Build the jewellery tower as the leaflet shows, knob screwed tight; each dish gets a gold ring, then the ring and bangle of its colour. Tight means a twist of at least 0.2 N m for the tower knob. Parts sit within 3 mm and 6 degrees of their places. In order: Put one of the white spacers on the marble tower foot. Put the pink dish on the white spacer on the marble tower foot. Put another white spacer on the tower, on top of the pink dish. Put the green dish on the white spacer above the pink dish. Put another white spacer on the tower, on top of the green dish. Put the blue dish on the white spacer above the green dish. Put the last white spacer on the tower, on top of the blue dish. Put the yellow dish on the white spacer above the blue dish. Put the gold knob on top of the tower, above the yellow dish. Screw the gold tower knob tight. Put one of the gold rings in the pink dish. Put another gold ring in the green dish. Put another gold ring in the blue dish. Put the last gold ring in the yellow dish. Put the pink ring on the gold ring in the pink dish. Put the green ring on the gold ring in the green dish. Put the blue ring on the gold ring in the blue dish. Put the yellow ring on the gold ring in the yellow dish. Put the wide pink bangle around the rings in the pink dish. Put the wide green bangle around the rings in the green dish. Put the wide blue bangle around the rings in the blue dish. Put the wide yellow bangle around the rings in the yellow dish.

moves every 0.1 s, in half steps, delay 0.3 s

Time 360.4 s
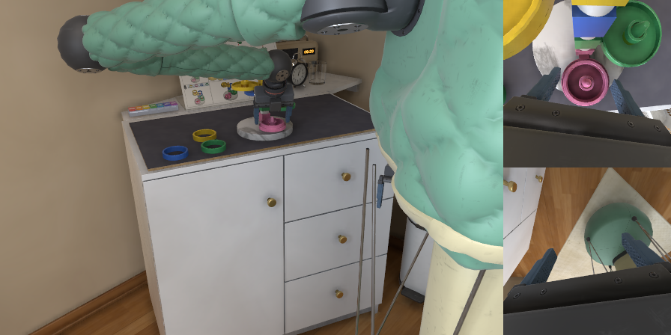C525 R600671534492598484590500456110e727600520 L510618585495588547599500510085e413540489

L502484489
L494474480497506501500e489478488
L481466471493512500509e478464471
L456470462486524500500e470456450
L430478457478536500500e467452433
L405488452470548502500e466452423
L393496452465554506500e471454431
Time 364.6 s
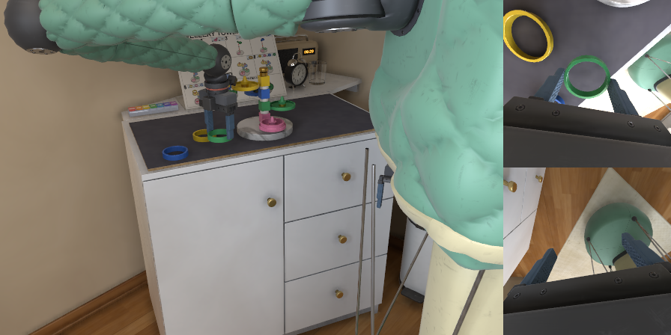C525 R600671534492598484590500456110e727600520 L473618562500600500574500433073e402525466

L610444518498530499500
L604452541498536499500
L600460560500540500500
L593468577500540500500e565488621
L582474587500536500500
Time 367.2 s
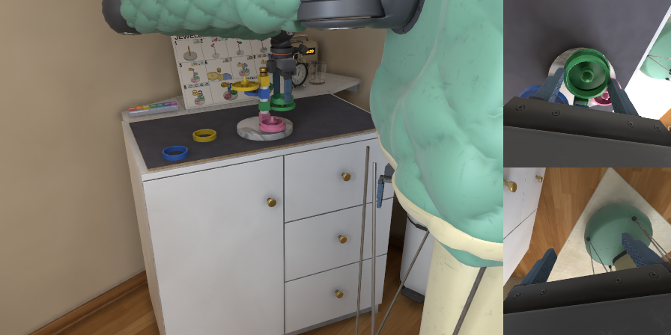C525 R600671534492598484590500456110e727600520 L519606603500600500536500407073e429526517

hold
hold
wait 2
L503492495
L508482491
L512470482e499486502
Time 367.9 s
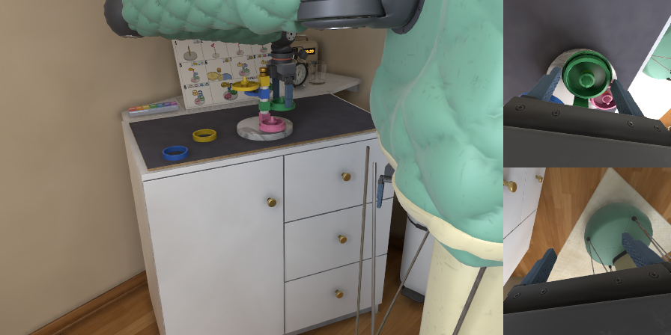C525 R600671534492598484590500456110e727600520 L519609603500600500536500407085e430527518

L516460468501502498509e497476501
L518454447501506498500e488474490
L516456427500508500500e479484477
L510460404500510500500e470488462
L500470393500508500500e467488455
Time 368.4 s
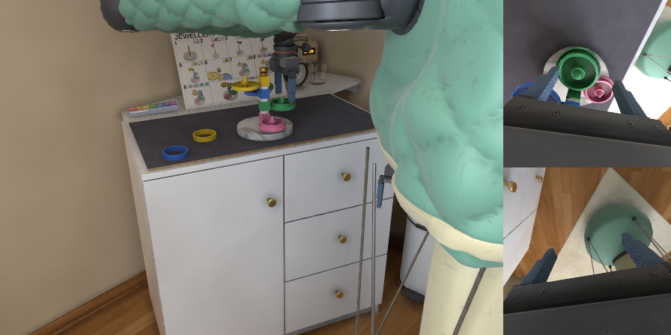C525 R600671534492598484590500456110e727600520 L521603598500600500535500406094e428524517

L479484393500498500500
L456494402497484501500
L426498419497466501500
L410508430497452501500
L396514435500446500500e447496387
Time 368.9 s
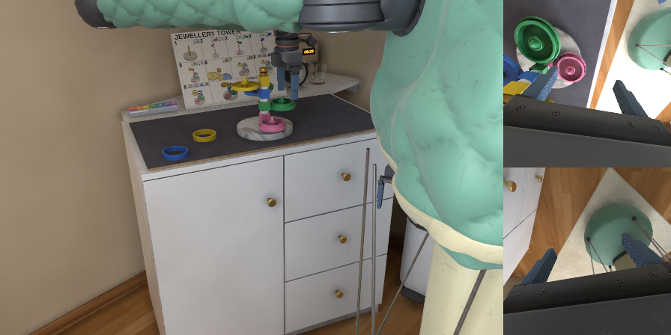C525 R600671534492598484590500456110e727600520 L520595574500600501532501405094e419520505

L394516439500446500500e454492387
L391520448499452502500
L392526461497460501500
L389536476499468502500
L388540485500476500500
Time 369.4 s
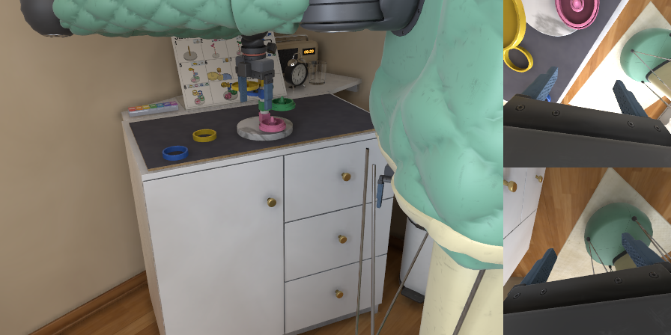C525 R600671534492598484590500456110e727600520 L495597557500600500569500427094e405519476

L386546488500480500500
L387544491500482500500
L387544494502482501500e493492452
L392544494502482501500
L406540499502484501500
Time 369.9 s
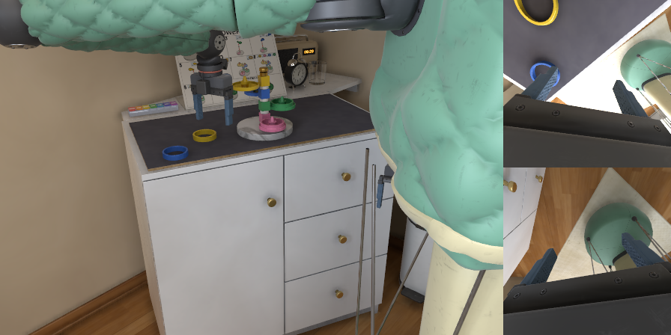C525 R600671534492598484590500456110e727600520 L466607552500600499584499447094e399520452

L422538499499488502500
L452526505502492501500
L475516503
L492508502
hold
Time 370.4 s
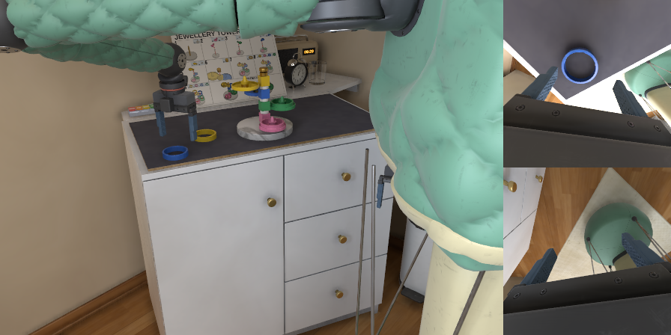C525 R600671534492598484590500456110e727600520 L440618551500600500591500459094e398520441

hold
hold
L501508498
L501518498
L503534499
L503542499
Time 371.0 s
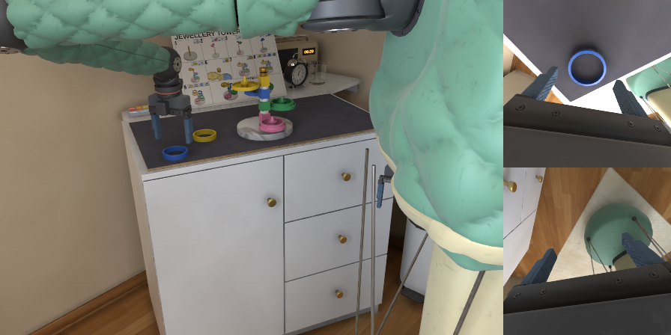C525 R600671534492598484590500456110e727600520 L439619552500600500591500459094e398520441

L503538499
L501526498500500500475
L501514498
hold
hold
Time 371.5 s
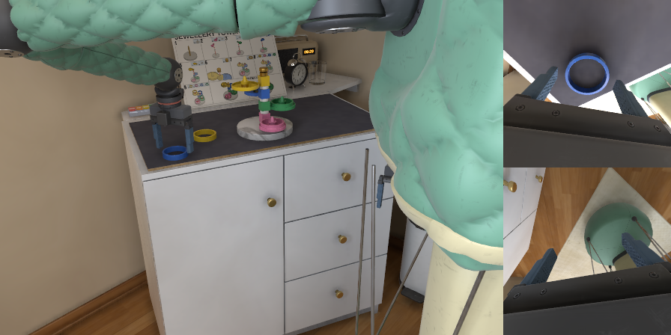C525 R600671534492598484590500456110e727600520 L439627552500600500591500459094e398522443

L503500499
hold
L503500499499500502495
hold
L501500498500500500500
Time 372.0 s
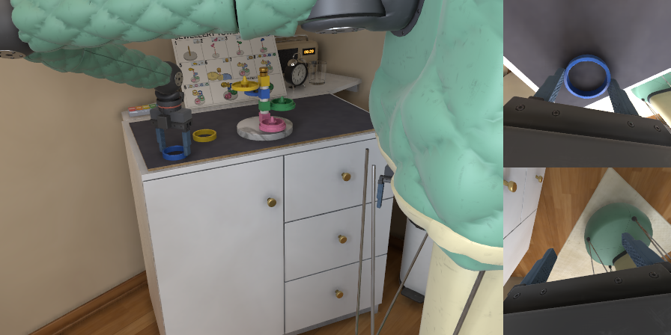C525 R600671534492598484590500456110e727600520 L439628552500600500591500459073e398522444

hold
hold
hold
L503492499
L503480502
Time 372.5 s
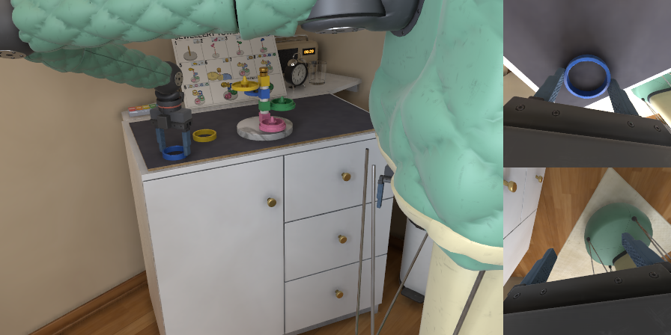C525 R600671534492598484590500456110e727600520 L439628552500600500591500459072e398522444

L506460516
L509446537
L515436565e506492556
L520434587e511494579
L531434599500502500500e516494594
L545438600500504500500e520496598
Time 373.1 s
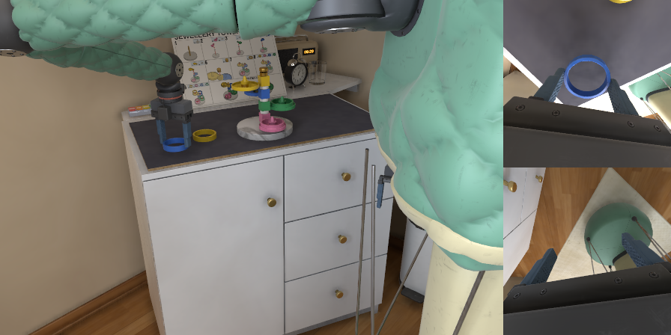C525 R600671534492598485590500456110e727600520 L440621556500600500591500459072e398522445

L557440599e526494607
L566442597501504503500
L568444594501504503500
L570444595500506500500
L569446592500506500500
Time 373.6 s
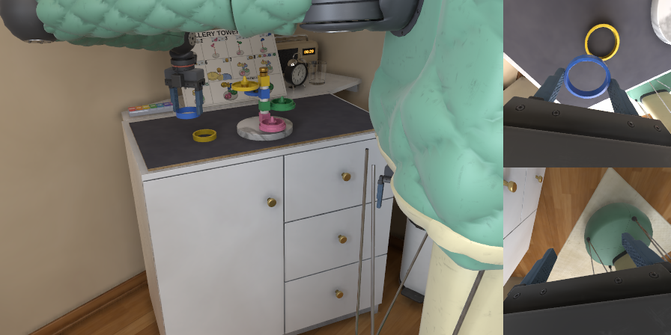C525 R600671534492598484590500456110e727600520 L448605580500600500591499458072e402520467

L572446594e553486613
L576452585500502500500e554486604
L582460572e556486598
L594480542502498501500
L601498513502494501500
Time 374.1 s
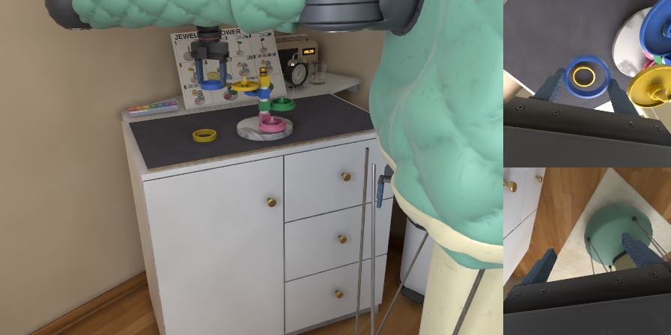C525 R600671534492598484590500456110e727600520 L465591605500600499589500454072e412518492

L603514488502492501500
L591520478501492498500
L567520477501494498500e520508527
L541514484
L517506492
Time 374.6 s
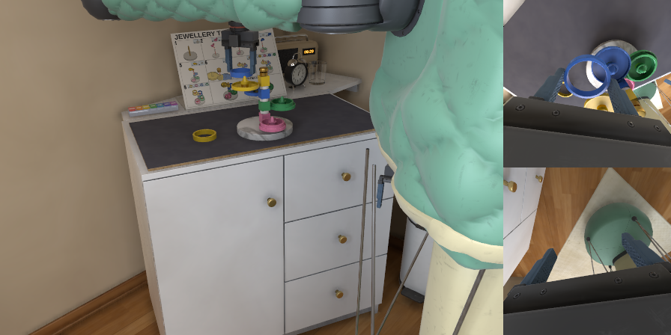C525 R600671534492598484590500456110e727600520 L489587615499600499590501457072e422517509

hold
hold
L501504498
L501510498
L501520498
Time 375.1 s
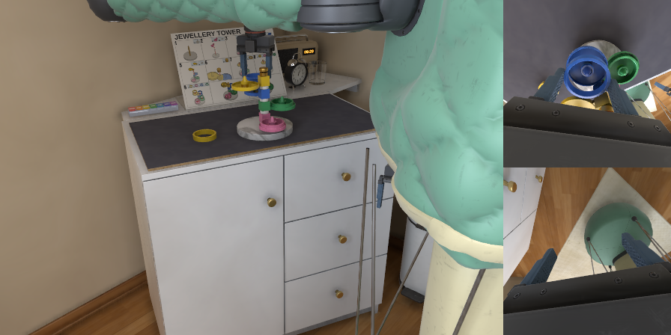C525 R600671534492598484590500456110e727600520 L499590612500600500591500459072e424518511

L501528498
L502532497
L502532497
L503524499
L503516499502500501512
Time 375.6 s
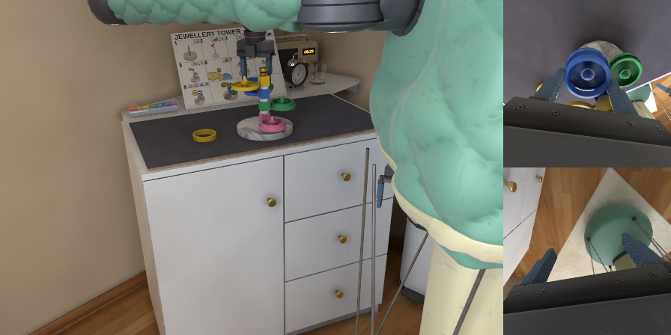C525 R600671534492598484590500456110e727600520 L499595612500600500591500459072e424519512

hold
L502504497500500500500
hold
L501500498
hold
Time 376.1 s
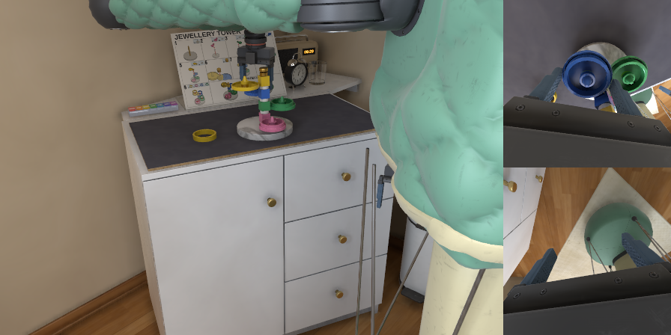C525 R600671534492598484590500456110e727600520 L499599612500600500591500459084e424522512

hold
hold
L498494499
L492486502
L477472506500496500500
L463464509500494500509
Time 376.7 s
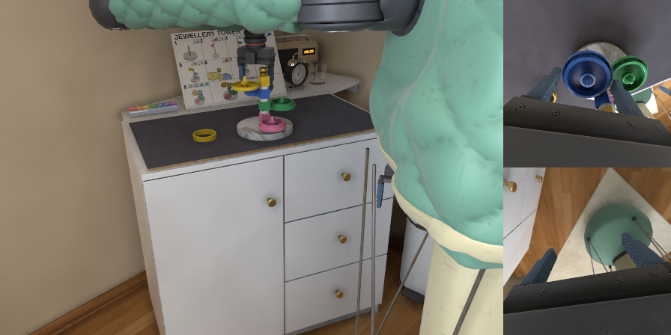C525 R600671534492598484590500456110e727600520 L499599612500600500591500459084e424522512

L439460513503488499500e490478489
L421466516503482499500
L405480510503480499500
L401498498500482500500
L404522479
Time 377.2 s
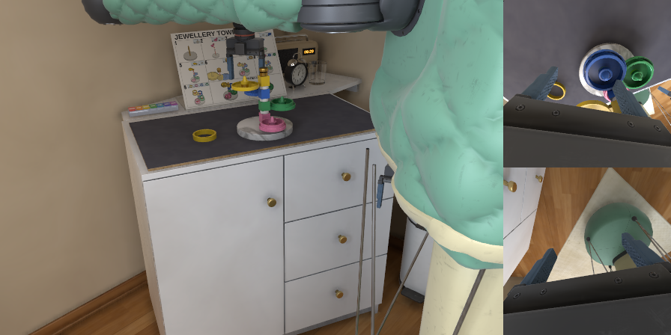C525 R600671534492598484590500456110e727600520 L488591614500600501594500465093e422519509

L415542459499500502500e475508458
L425560442498508503500
L436568433496512502500
L456572424497514501500
L471574419500514500500
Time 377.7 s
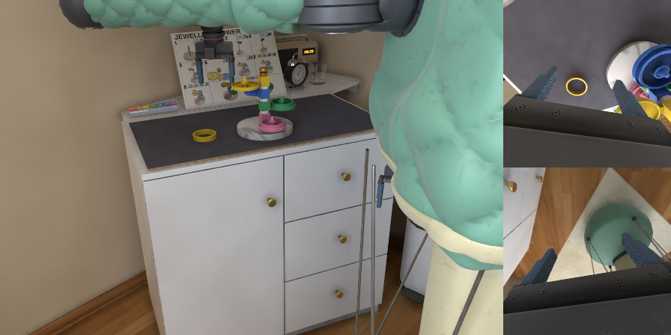C525 R600671534492598484590500456110e727600520 L464596610500600500596500473093e414519497

L492568421502514501500
L503560428500512500500e486514462
L510542452501508498500e492508478
L507528471e499506494
L507514485
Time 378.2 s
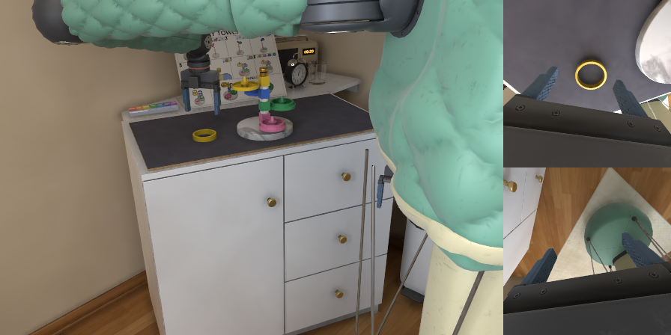C525 R600671534492598485590500456110e727600520 L456614591499600500592501461093e407524481

hold
hold
hold
L501508498
L501520498
L501534498
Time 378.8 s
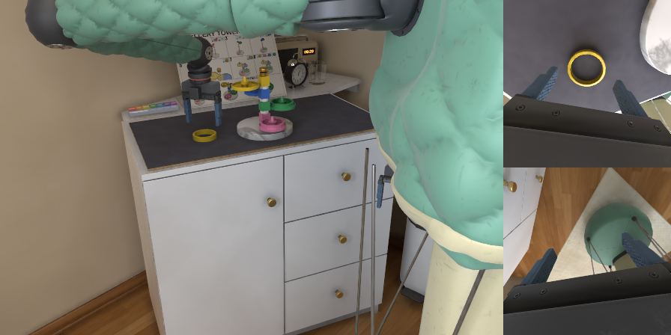C525 R600671534492598484590500456110e727600520 L457619586500600500591500459093e406525477

L501542498
L501538498
L501526498502500501475
L504514498
hold
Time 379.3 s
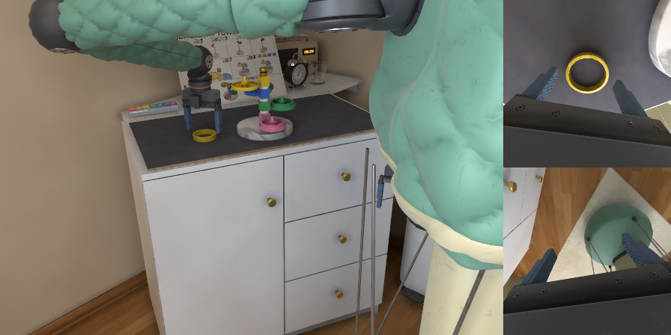C525 R600671534492598484590500456110e727600520 L457627586500600500591500460093e406528478

L503500499
hold
L501500498
L501500498500500500495
hold
hold
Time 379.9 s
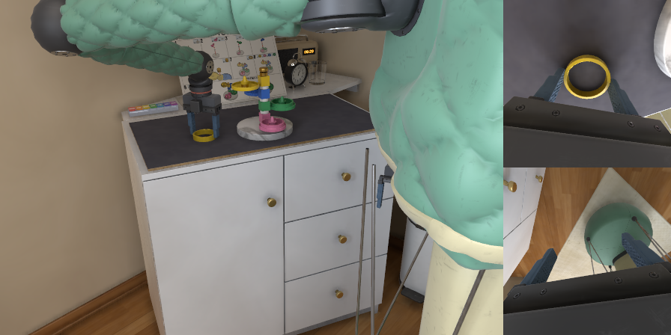C525 R600671534492598484590500456110e727600520 L457629586500600500591500460072e407529478

L501490498
L502476497
L506450499
L511428498500502500500e497474501
L516400498e495464497
L520384499503502499500e497464498
L526378500e497466498
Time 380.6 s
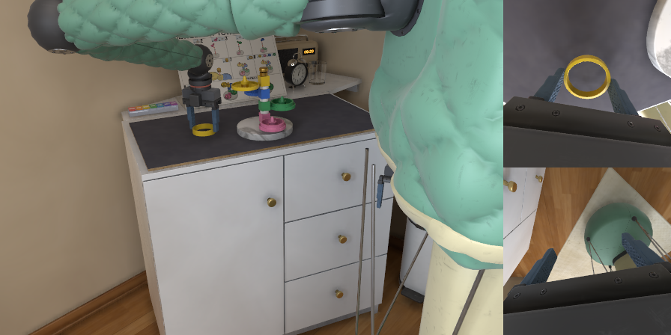C525 R600671534492598484590500456110e727600520 L457620586500600500591500459072e406526477

L532376502e500464507
L543380507498502499500
L557392511497504501500
L576414518496504502500
L588446519496502502500
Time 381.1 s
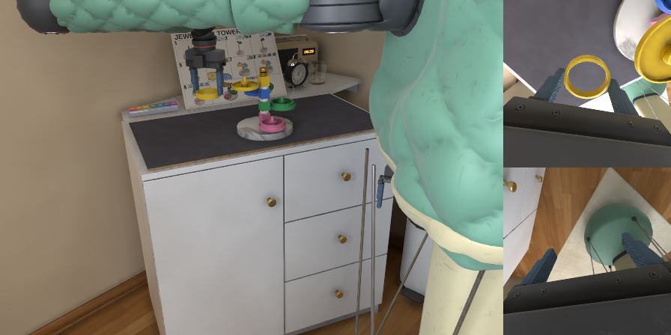C525 R600671534492598484590500456110e727600520 L463592586500600502591501458072e404518474

L589484517497498501500e530492572
L583510511500496500500e530496564
L565522506500496500500
L541518503501496498500
L519510500
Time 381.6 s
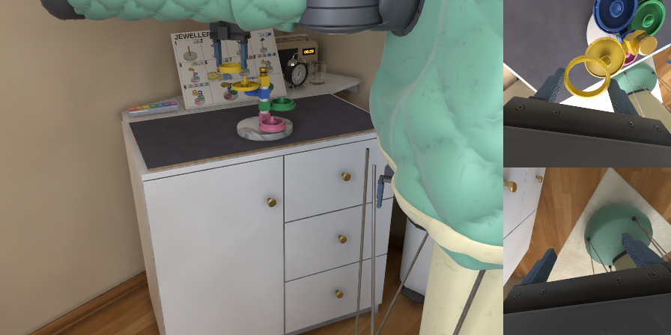C525 R600671534492598484590500456110e727600520 L483577591500600499590500457072e409513487

hold
hold
hold
L503506499
L503512499
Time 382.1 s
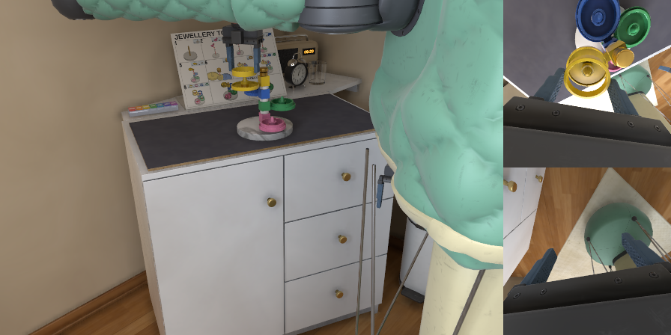C525 R600671534492598484590500456110e727600520 L490580592500600500591500459072e412514493

L501520498
L501526498
L502532497
L502532497
L502524497
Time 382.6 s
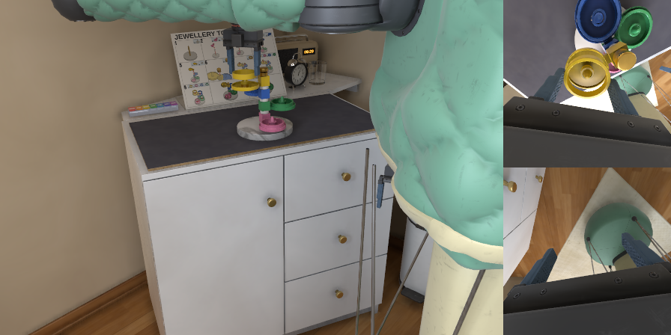C525 R600671534492598484590500456110e727600520 L490583592500600500591500459072e412515493

L503516499502500501512
L503508499
hold
hold
hold
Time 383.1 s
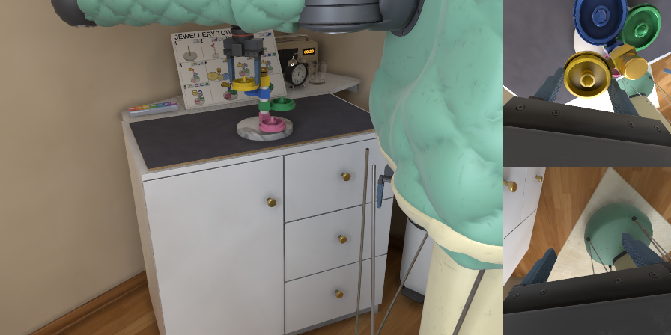C525 R600671534492598484590500456110e727600520 L490589592500600500591500459072e412517493

hold
L502492497
L503480495499500502525
L503460485
L502444471500500500500e493474488
L499434442
L498434418
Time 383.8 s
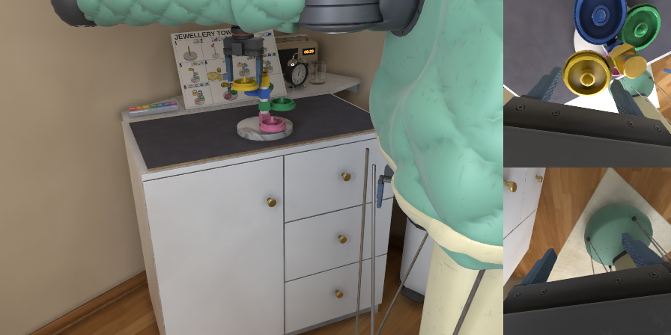C525 R600671534492598484590500456110e727600520 L490588592500600500591500459084e412517493

L495438397
L496440388
L498454401
L498470418e483488446
L500490448
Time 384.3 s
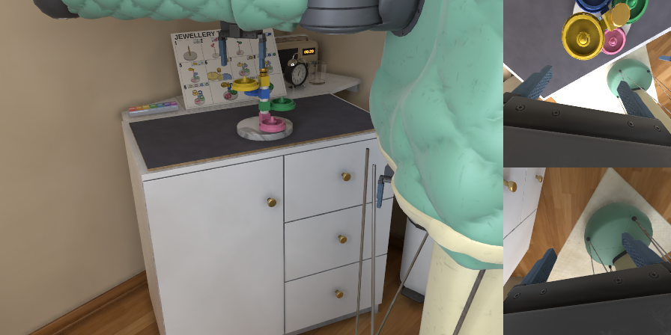C525 R600671534492598484590500456110e727600520 L489571573500600501591501459109e405511476

L501500472
hold
L502502497
hold
hold
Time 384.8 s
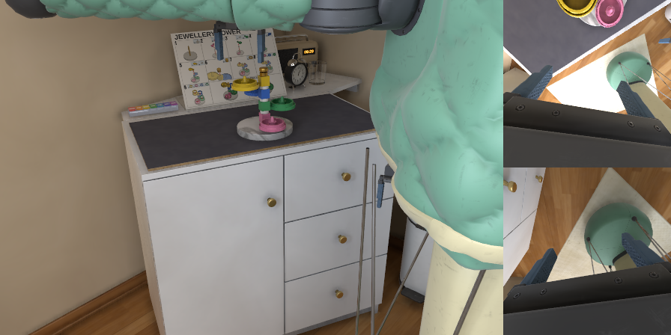C525 R600671534492598484590500456110e727600520 L489565558500600500591500459109e402510467

hold
hold
hold
hold
hold
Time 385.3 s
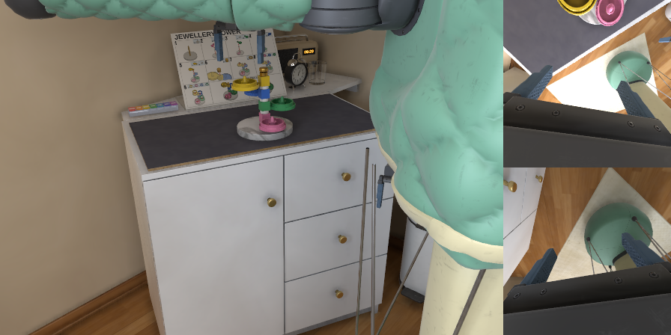C525 R600671534492598484590500456110e727600520 L488566558500600500591500459109e402510467

hold
hold
hold
hold
hold
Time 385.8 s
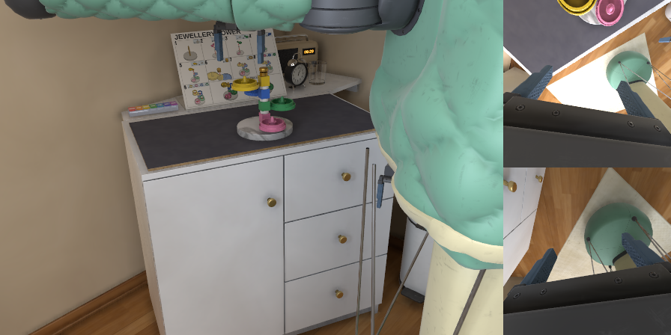C525 R600671534492598484590500456110e727600520 L488566558500600500591500459109e402510467

done
